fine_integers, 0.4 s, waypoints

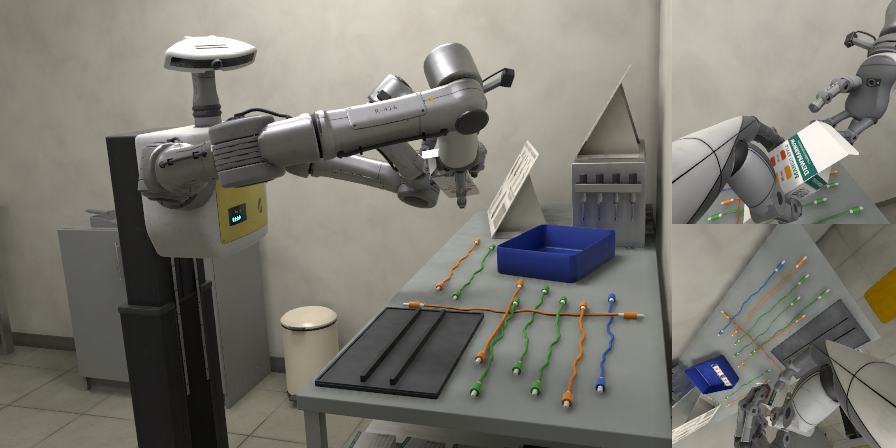R 663 -114 406, -21 97 -15, 3 -15 -99, 63, tips 15 28 134, 25 64 135, 5 150 123, -11 64 131. L 620 -39 352, 20 -47 -86, -98 -9 -18, 63, tips 12 -10 134, 27 -89 135, 8 -89 135, -11 -46 60. Base. Camera 944 -1413 563, -38 90 -21, 92 37 -7
66309,-11384,40644,-17135,-1830,1525,6270,1490,2816,13393,2501,6436,13510,542,14977,12336,-1116,6449,13137,62009,-3915,35238,20559,-19688,7186,6255,1197,-1011,13376,2665,-8869,13521,778,-8903,13495,-1092,-4625,6010,0,0,0

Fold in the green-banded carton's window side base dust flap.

63111,-10048,40419,-17187,-2154,2407,6193,1509,2834,13392,2551,6437,13570,541,14968,12324,-1115,6464,13142,61959,-3806,35271,20548,-19682,7188,4771,497,-2810,13176,2592,-8108,13462,736,-8021,13337,-1089,-4598,5985,-8,-2,-5
